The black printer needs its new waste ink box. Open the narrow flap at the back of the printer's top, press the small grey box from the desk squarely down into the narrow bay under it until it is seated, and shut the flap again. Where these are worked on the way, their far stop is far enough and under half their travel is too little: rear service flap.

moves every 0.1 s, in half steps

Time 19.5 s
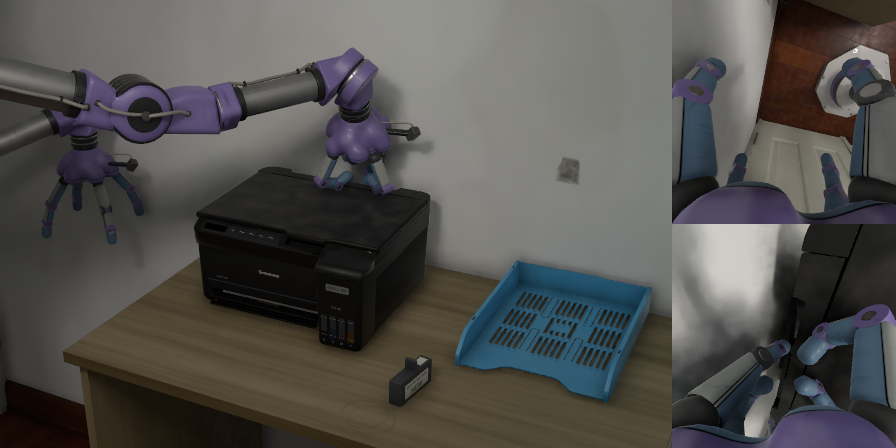C524 R512691715510593536414526457015t500500679i534500632m500534632r466500632 L358737776500600500555500416195t500610679i610500679m500390679r390500679

R500500500
Ri500499501
hold
hold
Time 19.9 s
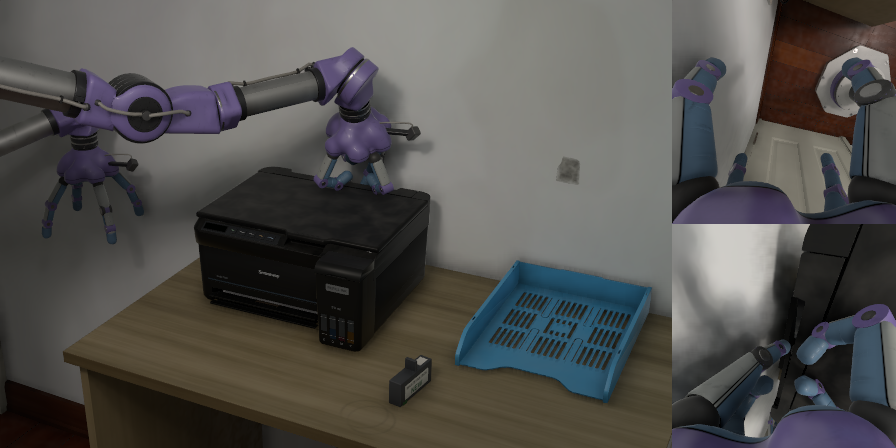C524 R512691715510593536414526457015t500500679i534500632m500535632r466500632 L358737776500600500555500416195t500610679i610500679m500390679r390500679

hold
hold
R498500496502502500500
R495500493
R495500491i500501500
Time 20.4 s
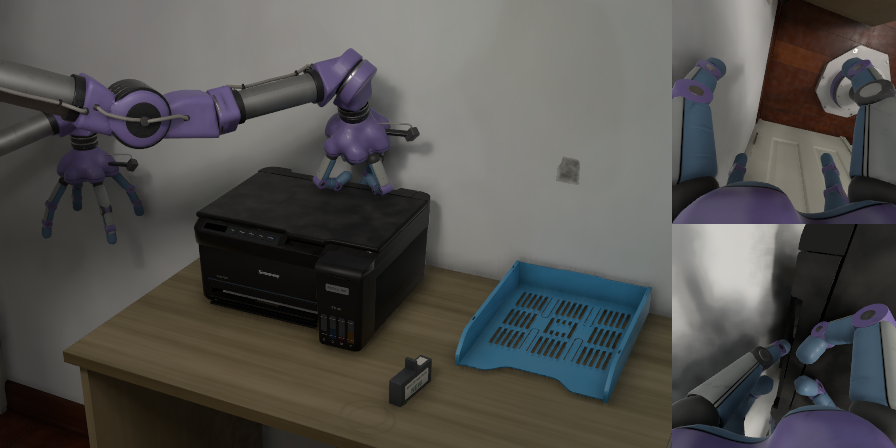C524 R511691715511592537413527458015t500500679i534499632m500535632r466500632 L358737776500600500555500416195t500610679i610500679m500390679r390500679

R497500490i500501500
R497500492
R497500492
hold
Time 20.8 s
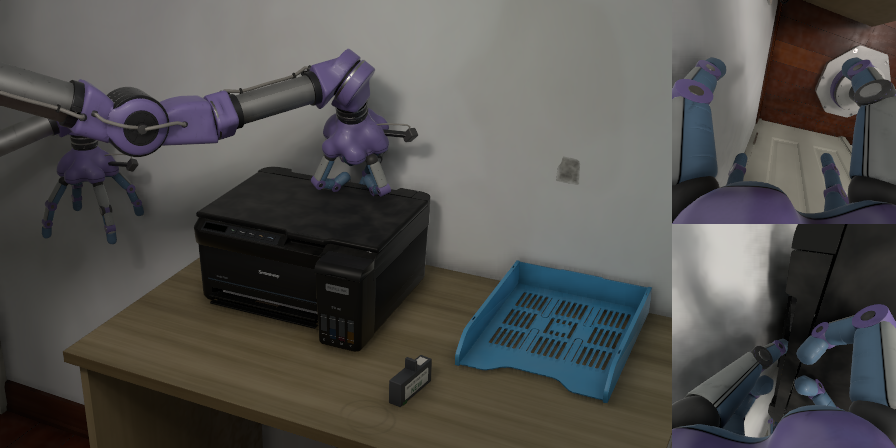C524 R511691713511592537413527458017t500498680i534500632m500535632r466500632 L358737776500600500555500416195t500610679i610500679m500390679r390500679

Rt500502499
Rt500503498
Rt500504498
hold
R500500496t500505498
R499500492t500505497
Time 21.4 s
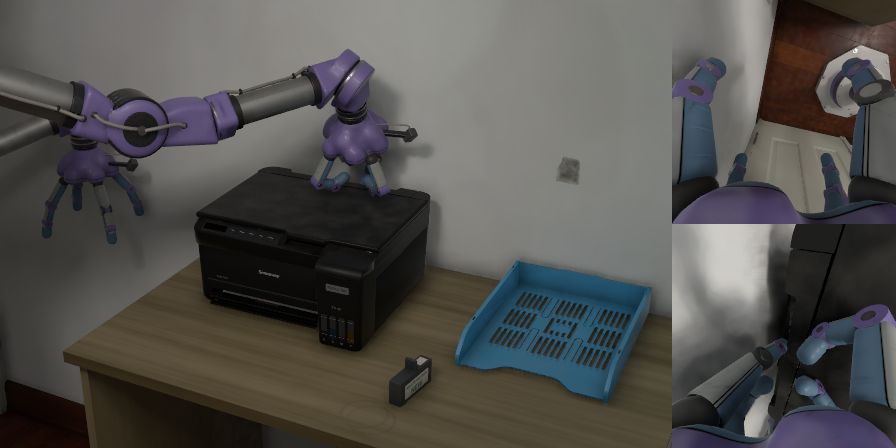C524 R510691713511592537413527458018t500497680i534500632m500535632r466500632 L358737776500600500555500416195t500610679i610500679m500390679r390500679

R497500490
R497498492t500505497
R499496492t500508496
R499494490t500509495
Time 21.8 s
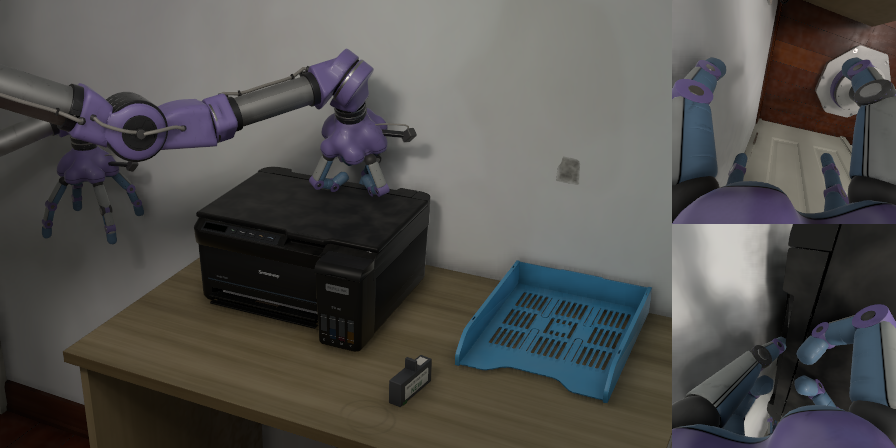C524 R510690713511592538413527458020t500495681i534500632m500535632r466500632 L358737776500600500555500416195t500610679i610500679m500390679r390500679

Rt500511494
R501494490
R501492490t500513492
R501490490t500515492
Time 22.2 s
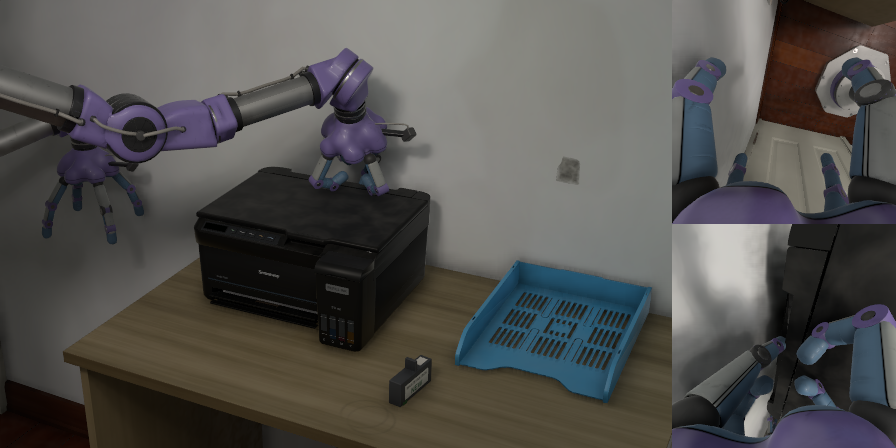C524 R510690712510592538413527458021t500494682i534500632m500535632r466500632 L358737776500600500555500416195t500610679i610500679m500390679r390500679

R501488490t500516491
R501484488
R501482488t500518489
R498490486t500518489
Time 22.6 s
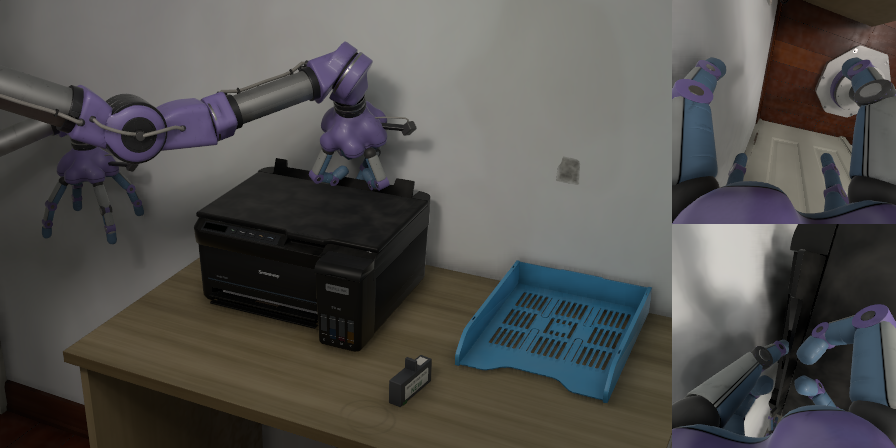C524 R510687711511592537413527458010t500505676i534500632m500535632r466500632 L358737776500600500554500416195t500610679i610500679m500390679r390500679

R497494490t500513491
R497486492
R497478492t500508495
R497474492
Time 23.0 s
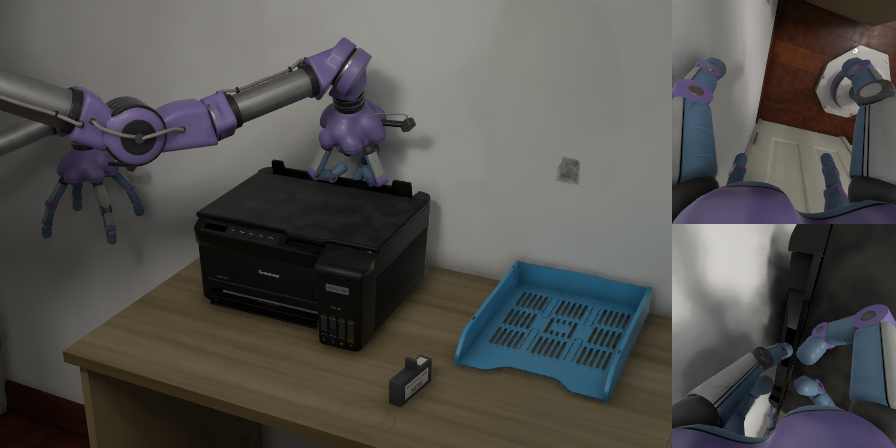C524 R509684710511592538413527458009t500506675i534500632m500535632r466500632 L358737776500600500555500416195t500610679i610500679m500390679r390500679

R499470494t500507495
R497466494t500499500
R498472498t500491506
Rt500490507
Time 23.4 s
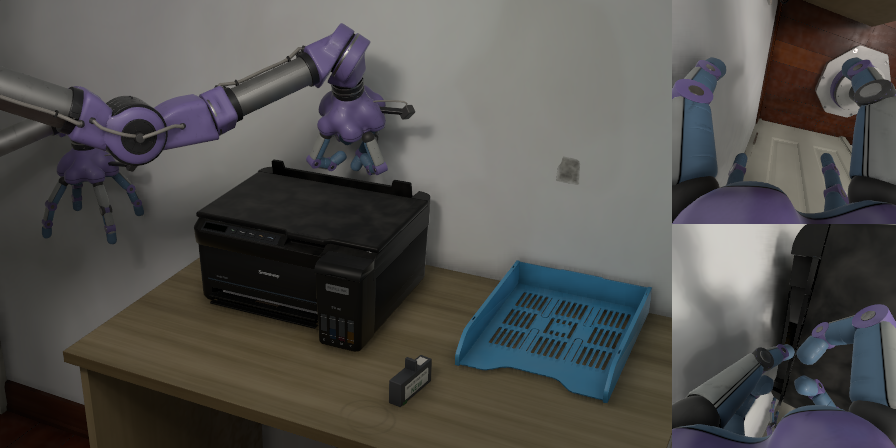C524 R509678709511592537413527458010t500505675i534500632m500535632r466500632 L358737776500600500555500416195t500610679i610500679m500390679r390500679

R500498500t500493505
hold
hold
R504480485t500499500
R508460467
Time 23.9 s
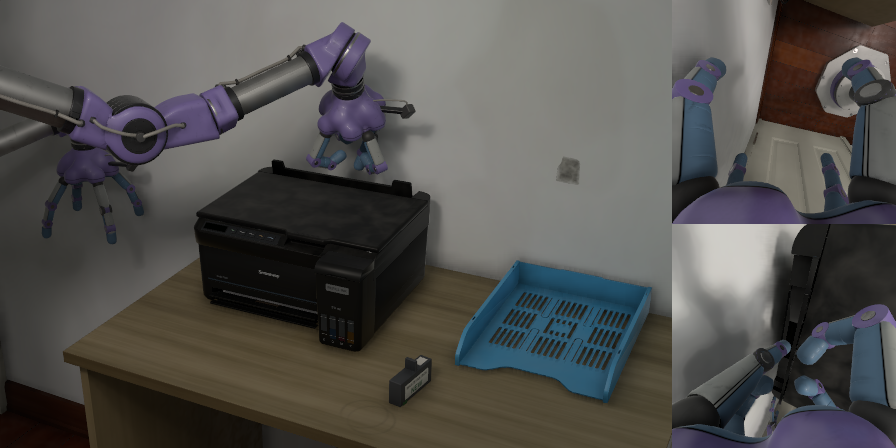C524 R509677708510592537413527458015t500500679i534500632m500535632r466500632 L358737776500600500555500416195t500610679i610500679m500390679r390500679

R513448438
R514452416
R518458401
R519468405
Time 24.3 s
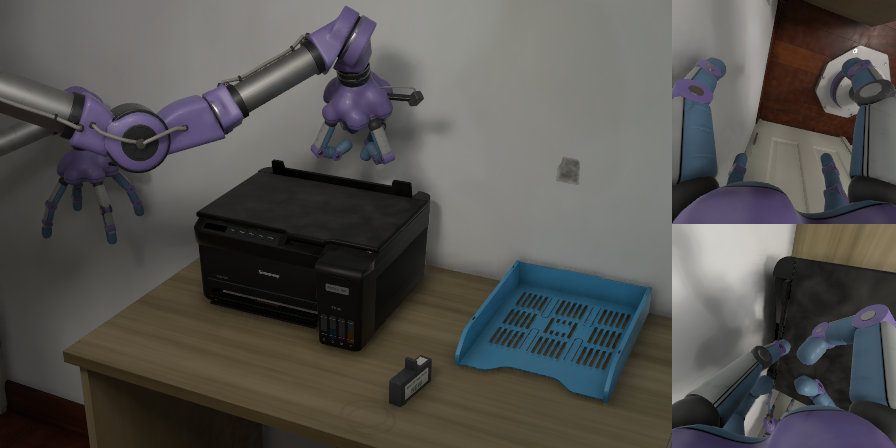C524 R512667692511592537413527458015t500500679i534500632m500535632r466500632 L358737776500600500555500416195t500610679i610500679m500390679r390500679

R515482440
R505494477
hold
hold
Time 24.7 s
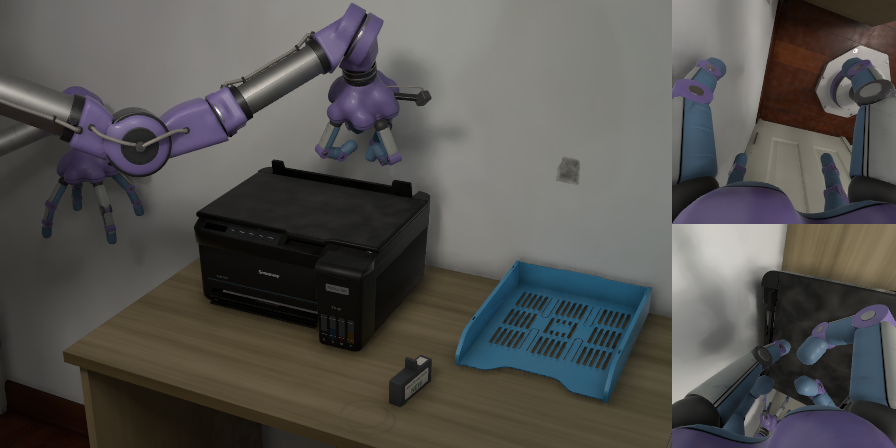C524 R514664685511592537413527458015t500500679i534500632m500535632r466500632 L358737776500600500555500416195t500610679i610500679m500390679r390500679

hold
Rt500495503i501500505m500501505r499500505
Rt500468511i512500525m500511525r488500525
Rt500429511i540500544m500540544r460500544
Rt500416501i559500539m500559539r441500539
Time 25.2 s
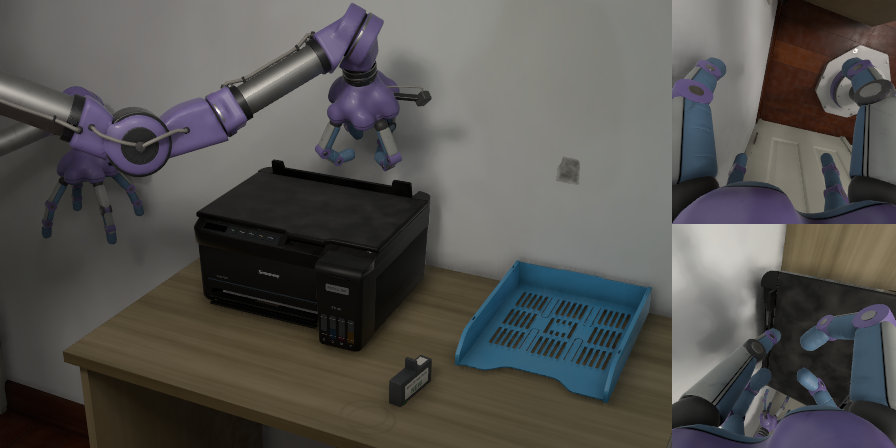C524 R514664685511592537413527458063t500465690i548500660m500548660r452500660 L358737776500600500555500416195t500610679i610500679m500390679r390500679

Rt500426489i556500520m500556520r444500520
Rm500533504
Rt500481493i519500499m500519499r481500499
hold
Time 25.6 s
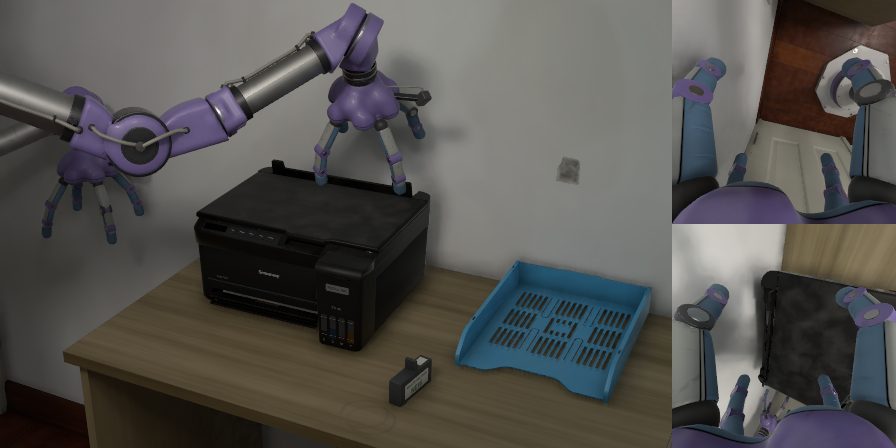C524 R514664685511592537413527458190t500393680i602500680m500603680r398500680 L358737776500600500555500416195t500610679i610500679m500390679r390500679

Rt500497499i505500499r495500499
hold
Rt500500499
R505500487498502500500t500514500i489500500m500488500r511500500
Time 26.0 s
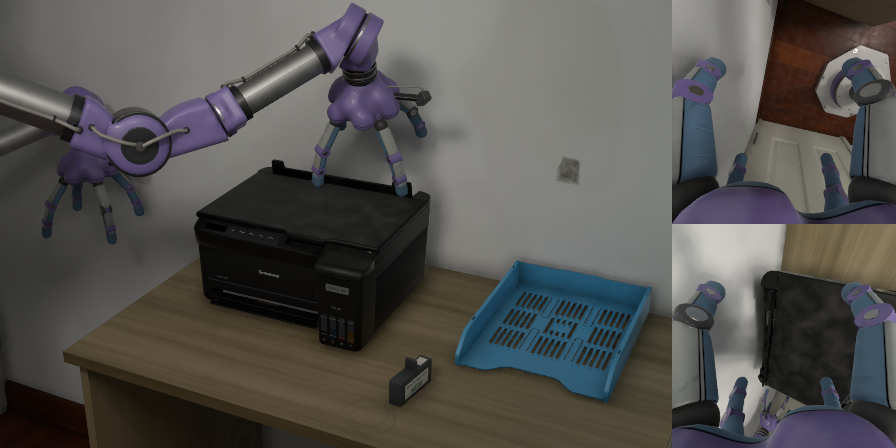C524 R514664685511592537413527458195t500389679i609500679m500610679r391500679 L358737776500600500555500416195t500610679i610500679m500390679r390500679

R512502464t500513500i488500500r512500500
R521502439496504502500t500511500i489500500m500490499r510500499
R526506416494506503500t500506500i489500499m500491499r510500499
R529506406494508503500t500505500i489500500m500489500r511500500
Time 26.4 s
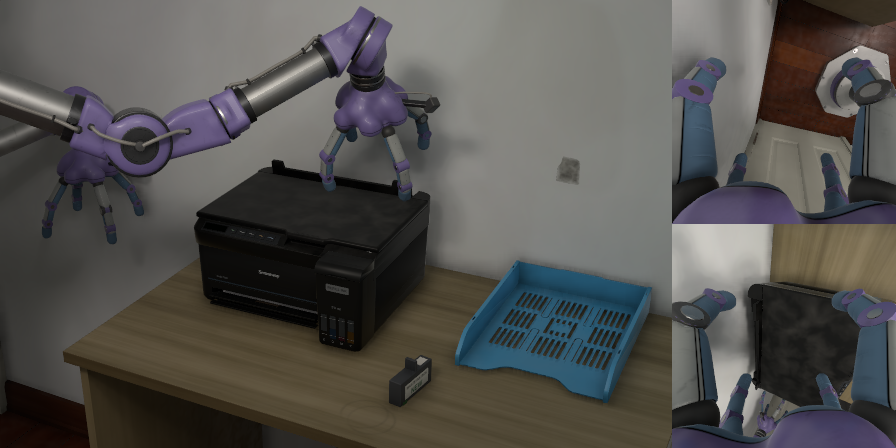C524 R517665673511593534412525460171t500405679i594500679m500595679r405500679 L358737776500600500555500416195t500610679i610500679m500390679r390500679

R528510402494508503500t500505500i489500500m500489500r512500500
R528514402494508501500t500506500i488500500m500488500r512500500
R524518402492510501500t500507500i488500500m500489500r511500500
R522522403492510501500t500508500i488500500m500488500r512500500
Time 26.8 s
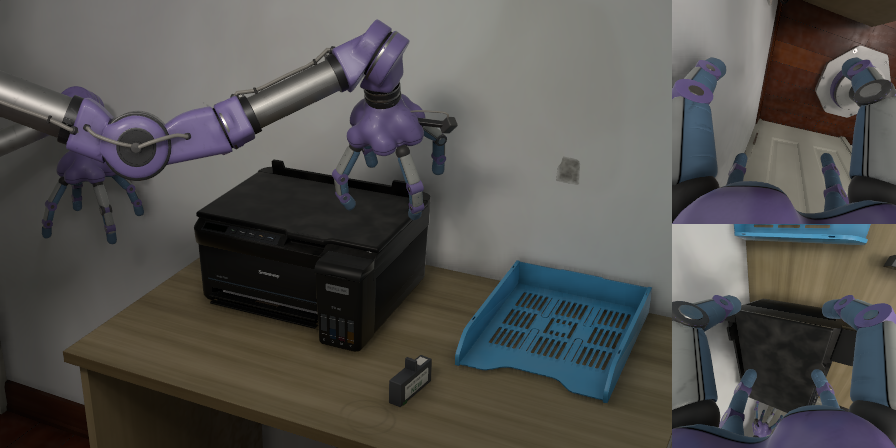C524 R523668652511595529409522464149t500412679i579500679m500581679r420500679 L358737776500600500555500416195t500610679i610500679m500390679r390500679

R520524403492508501500t500509500i488500500m500488500r512500500
R516530403492508503500t500509500i488500500m500488500r512500500
R514534404492510503500t500509500i488500500m500488500r512500500
R513540406492510501500t500509500i488500500m500488500r512500500
